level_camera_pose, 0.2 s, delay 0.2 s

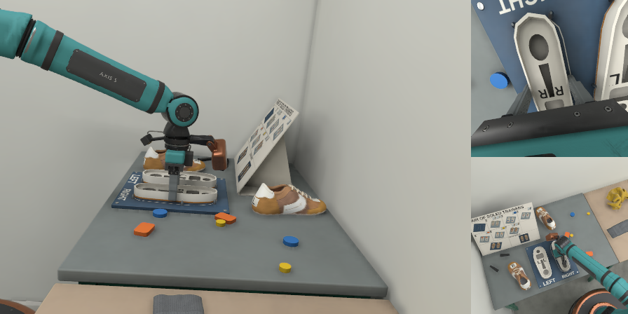R -132 364 995, 0 100 0, -6 0 100, 68. Camera 394, 2 24 97, 99 -10 0
R467591499500600500494500600068

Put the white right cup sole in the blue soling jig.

R467592499500600500494500600097
